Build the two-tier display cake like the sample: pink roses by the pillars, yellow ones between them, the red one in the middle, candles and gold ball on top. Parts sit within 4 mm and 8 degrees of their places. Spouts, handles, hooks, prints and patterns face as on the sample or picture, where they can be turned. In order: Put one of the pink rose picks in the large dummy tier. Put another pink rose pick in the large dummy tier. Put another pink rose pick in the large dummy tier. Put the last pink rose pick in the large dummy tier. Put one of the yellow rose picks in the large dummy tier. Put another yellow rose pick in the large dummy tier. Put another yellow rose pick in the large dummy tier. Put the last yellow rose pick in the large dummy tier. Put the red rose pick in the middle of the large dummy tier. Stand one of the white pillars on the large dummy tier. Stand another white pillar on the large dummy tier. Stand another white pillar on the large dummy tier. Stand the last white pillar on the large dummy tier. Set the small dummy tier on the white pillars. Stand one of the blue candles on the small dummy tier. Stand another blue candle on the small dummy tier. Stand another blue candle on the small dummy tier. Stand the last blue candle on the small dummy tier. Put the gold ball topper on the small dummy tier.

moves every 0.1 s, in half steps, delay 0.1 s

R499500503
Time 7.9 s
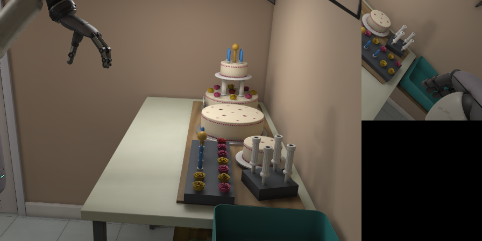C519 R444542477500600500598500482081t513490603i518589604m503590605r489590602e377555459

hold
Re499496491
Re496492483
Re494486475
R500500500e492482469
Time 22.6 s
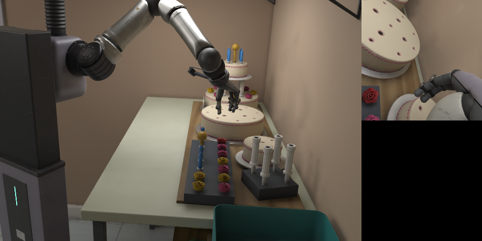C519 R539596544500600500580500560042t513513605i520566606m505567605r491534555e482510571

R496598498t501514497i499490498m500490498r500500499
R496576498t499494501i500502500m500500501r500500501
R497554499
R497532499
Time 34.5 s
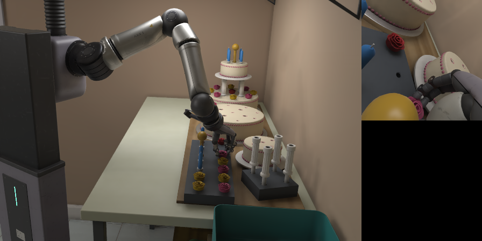C519 R537622530500600500586499551025t513520604i520558605m505557604r492534552e494523557

Rr500500498
R497496499
R498484501t502522493r500500498
R498466501e490486518
R498450501
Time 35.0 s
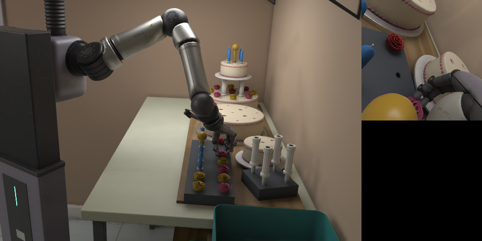C519 R537621530500600500586500551025t513520604i520558605m505557605r492534549e493522558

R500432512r500501499
R506416525
R515412550
R524420579
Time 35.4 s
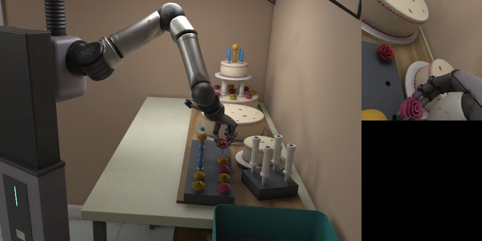C519 R538610532500600500586500551025t513521604i520558605m505557605r492535548e488516564

R533434605498498501500i498489497r500501499e454474574
R540452619e458488576
R542464625500496500500e464498570
R542474630e468506565
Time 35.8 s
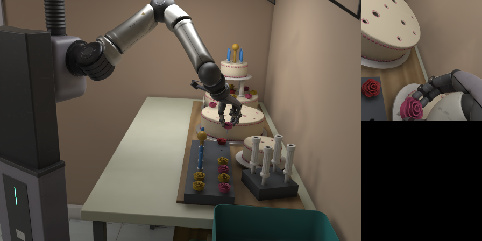C519 R544600548500600500586500551025t513521604i520558605m505557605r492536547e481513576

R542480630
R543484631500498500500
R543486631499496498500
R543488631e484528550
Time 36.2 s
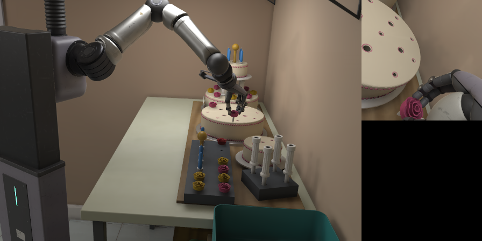C519 R551597569499600500585500553025t513521604i520558605m505557605r492536547e477515586

R543488631e488536548
R542490630502498499500e493542545
R543492631502498499500e499546539
R542494630500496500500e504552536
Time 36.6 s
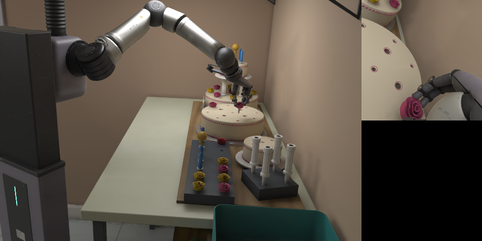C519 R559595590500600500584500554025t513521604i520558605m505557605r492536547e476521593

R542496630e509558530
R541498628e515564524
R538504620502498499500e521568515
R534508606e526568507
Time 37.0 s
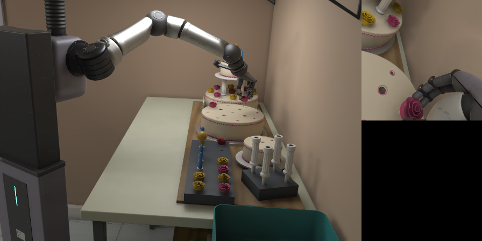C519 R566595612500600499583501555025t513521604i520558605m505557605r492536547e478531598

R526514583502498499500e526562500
R516520556
R506520532
R501512513
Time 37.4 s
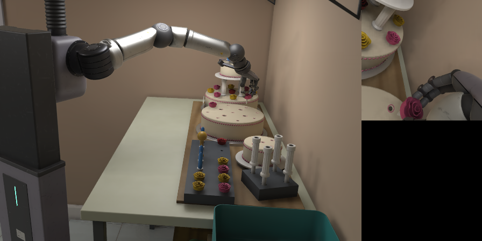C519 R571598625500600499583501556025t513521604i520558605m505557605r492536547e481540598

hold
hold
hold
hold
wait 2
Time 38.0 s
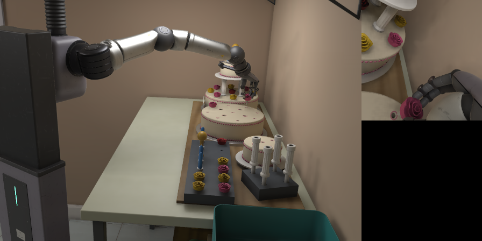C519 R571599626500600500583500556025t513521604i520558605m505557605r492536547e482541598

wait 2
R497506499
R497516499
R497522499
R497524499
R497528499
